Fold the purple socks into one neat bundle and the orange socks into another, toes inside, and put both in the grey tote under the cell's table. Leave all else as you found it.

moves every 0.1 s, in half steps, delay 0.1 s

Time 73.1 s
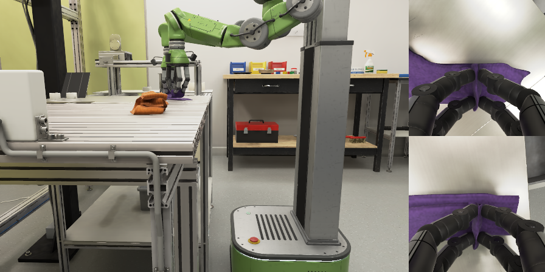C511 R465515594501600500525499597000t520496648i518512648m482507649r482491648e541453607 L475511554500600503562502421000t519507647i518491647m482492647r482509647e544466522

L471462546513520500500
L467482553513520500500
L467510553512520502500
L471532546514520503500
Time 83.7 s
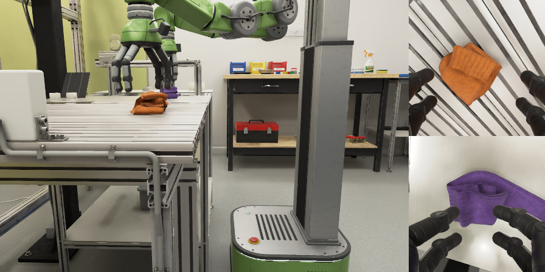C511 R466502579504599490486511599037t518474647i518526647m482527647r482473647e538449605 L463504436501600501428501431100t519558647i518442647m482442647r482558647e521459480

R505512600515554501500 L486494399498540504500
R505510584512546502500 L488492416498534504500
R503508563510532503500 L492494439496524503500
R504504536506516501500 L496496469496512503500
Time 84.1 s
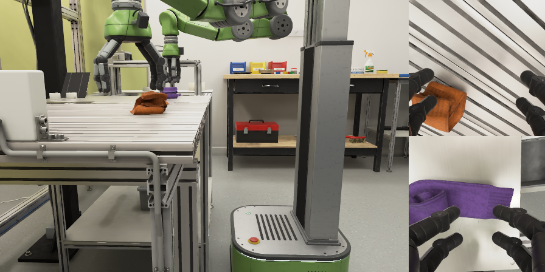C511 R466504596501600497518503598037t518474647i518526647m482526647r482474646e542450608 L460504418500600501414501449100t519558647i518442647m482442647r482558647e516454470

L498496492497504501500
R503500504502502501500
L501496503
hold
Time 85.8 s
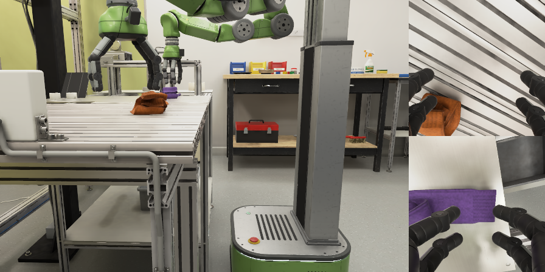C511 R466507600500600500525500597037t518474647i518526647m482526647r482474646e542454609 L459503414500600500411500454100t519558647i518442647m482442647r482558647e515452467

R496554500 L501498503
R497542501
R502528501t500503500i500497500m500497500r500502500
R501512498t500505500i500495500m500494500r500505500
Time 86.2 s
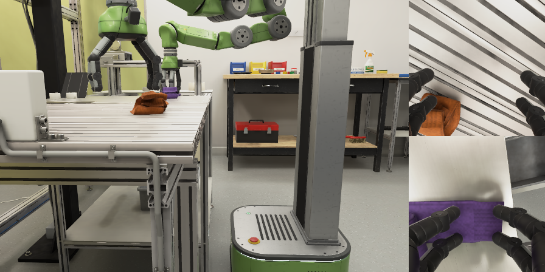C511 R464517600500600500525500597037t518474647i518526647m482526647r482474646e541459609 L459503414500600500411500454100t519558647i518442647m482442647r482558647e515451467

R501504494t500505500
R501502494498500499500t500505500i500495500m500495500r500504500
R501502494t500505500i500495500m500495500r500504500
R499502493t500505500i500495500m500495500r500504500
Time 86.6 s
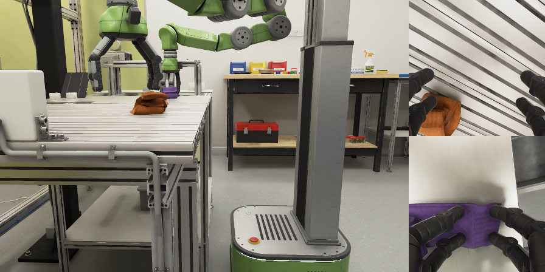C511 R464518599500600500525500597025t518480647i518521646m482520647r482479646e540459608 L459503414500600500411500454100t519558647i518442647m482442647r482558647e515451467

R499502493t500505500i500495500m500495500r500504500
R501502494t500505500i500496500m500495500r500504500
R502502492t500505500i500496500m500495500r500504500
R502502492t500505500i500496500m500496500r500504500
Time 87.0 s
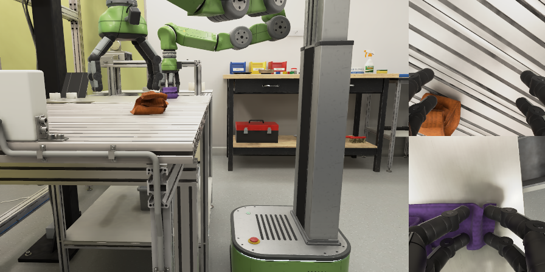C511 R464518597500600500525500597014t518486647i518516646m482515646r482483646e540459608 L459503414500600500411500454100t519558647i518442647m482442647r482558647e515451467

R501500494t500505500i500496500m500496500r500504500
Rt500504500i500496500m500496500r500504500
Rt500505500i500496500m500496500r500504500
R502502501t500505500i500496500m500496500r500504500
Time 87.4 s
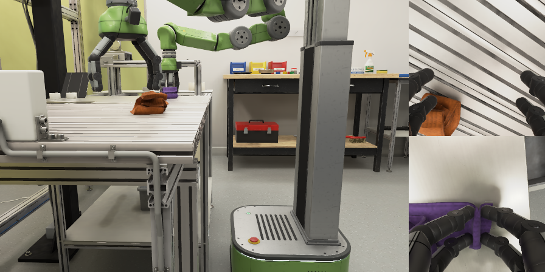C511 R463518596500600500525500597003t518492647i518511646m482510646r482489646e540459608 L459503414500600500411500454100t519558647i518442647m482442647r482558647e515451467

Rt500505500i500495500m500495500r500504500
Rt500506500m500495500r500504500
Rt500502499i500498499m500494499r500505500
Rm500493499r500506500
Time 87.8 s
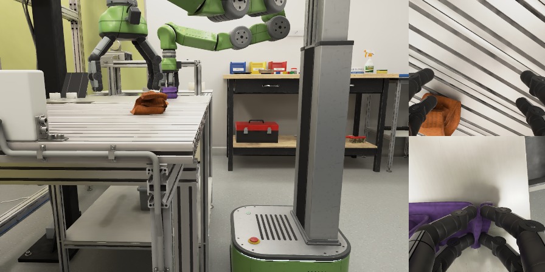C511 R463518596500600500525500597001t518494648i518512648m482508648r482491648e540459608 L459503414500600500411500454100t519558647i518442647m482442647r482558647e515451467

Rm500492499r500507499
Rt500504499i500495499m500495498r500505498
Rt500508497i500490496m500489494r500510495
R504502502500498500500t500512495i500484493m500484491r500516492
R503480495498492499500t500513494i500482492m500481491r500518491 L502500501
R504456484496484498500 L504502502
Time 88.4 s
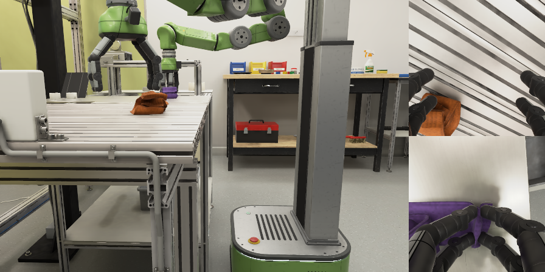C511 R463517595501600499523501597000t518495648i518511647m482507648r482491647e539458608 L459504414500600500411500454100t519558647i518442647m482442647r482558647e515452467

R504432471496476500500
R508424459494470499500e488476489 L504498502e500498500
R509426446492466498500
R507440431490466497500
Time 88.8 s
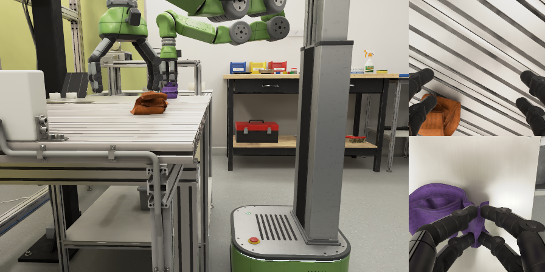C511 R464502587502600496503504600000t519495647i518511647m482507648r482491647e538453605 L459504414500600500411500454100t519558647i518442647m482442647r482558647e515452467

R508464421489466499500
R510488417489464499500m500482491
R510516426488462498500
R507538440487464500500
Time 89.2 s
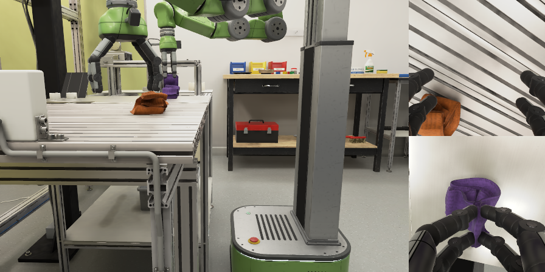C511 R466498572505599490481510598000t519495647i518511647m482507648r482491647e536450602 L459504414500600500411500454100t519558647i518442647m482442647r482558647e515452467

R506550458488468501500
R505546473490476502500
R503528486495486502500t500506496i500488495m500489494r500511495
R503510495t500494498i500500498m500503497r500498498
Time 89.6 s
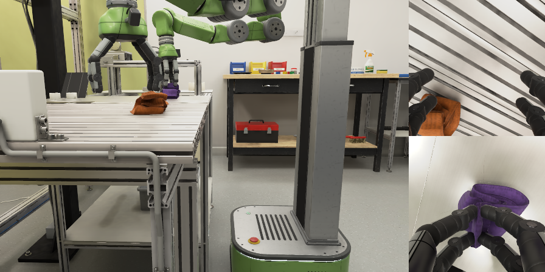C511 R466508563508599485461517590000t519495647i518511647m482507648r482491647e534455599 L459504414500600500411500454100t519558647i518442647m482442647r482558647e515452467

R505500496t500486499i500508499m500512499r500490499
R506500492t500486500i500510500m500513500r500488500
R511500483i500510501m500511501r500489501
R513500475i500504500m500505500r500495500
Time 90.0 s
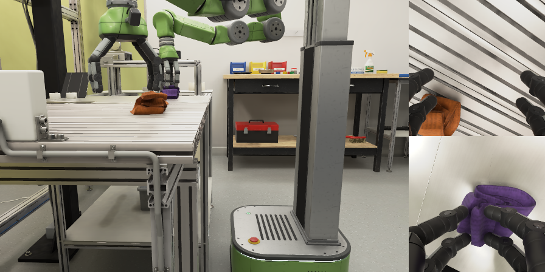C511 R467508561507599485460517590023t519480647i518519646m482519647r482481647e535455599 L459504414500600500411500454100t519558647i518442647m482442647r482558647e515452467

R516502470i500501500m500501500
R517502468
R517502468t500501500
R516500470
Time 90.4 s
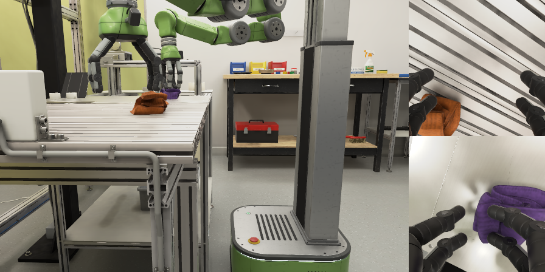C511 R470509554507599485461517590025t519480647i518520646m482520647r482480646e535456596 L459504414500600500411500454100t519558647i518442647m482442647r482558647e515452467

R516500470
R515496472t500497500i500503500m500503500r500497500
R510474481500502500500t500494500i500506500m500506500r500494500
R504452493500508500500t500497500i500502500m500502500r500498500
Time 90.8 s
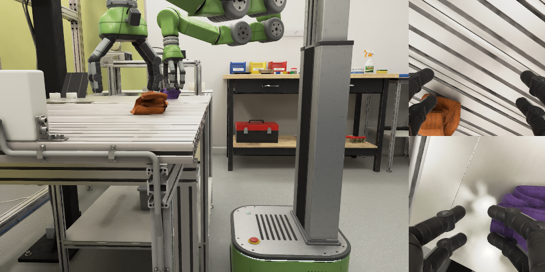C511 R473508548507599485461517590026t519479647i518521646m482521647r482478646e536456595 L459504414500600500411500454100t519558647i518442647m482442647r482558647e515452467

R493454492504534497500t500494500i500506500m500506500r500494500
R483470484510560494500t500490500i500510500m500510500r500490500
R477488479513574493500t500485500i500515500m500515500r500485500
R477500479512578495500t500483500i500518500m500518500r500482500
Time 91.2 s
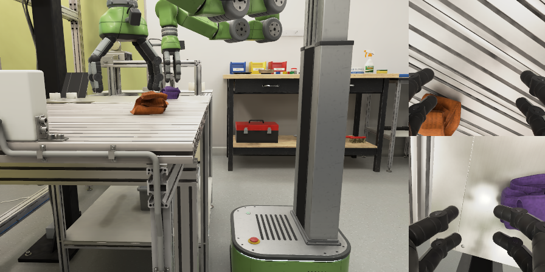C511 R470501546506599488489513599044t519469647i518530647m482530647r482470646e534453592 L459504414500600500411500454100t519558647i518442647m482442647r482558647e515452467

R479506480511578497500t500483500i500519500m500519500r500482500
R480506478510578498500t500482500i500519500m500519500r500481500
R479506480510578498500t500486500i500515500m500515500r500485500
R479506480509578500500
